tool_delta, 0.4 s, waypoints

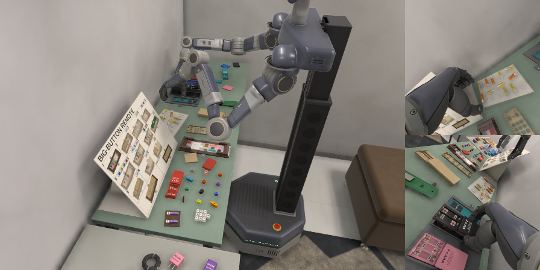R -74 848 1488, 1 100 0, -17 0 -98, 38, tips 15 19 124, 24 72 125, 6 73 125, -10 43 56, -22 42 51. L -108 715 1144, 0 100 -1, 98 0 -19, 60, tips 15 -9 124, 21 -84 126, 4 -84 125, -12 -85 122, -28 -87 109. Base. Camera 915, 2 63 77, 100 -3 0

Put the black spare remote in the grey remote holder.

R491500525500499501485t501517496i499491498m500492497r500499500l501500500 L500501500500500500501t500500500m500500500r500500500 B500500500
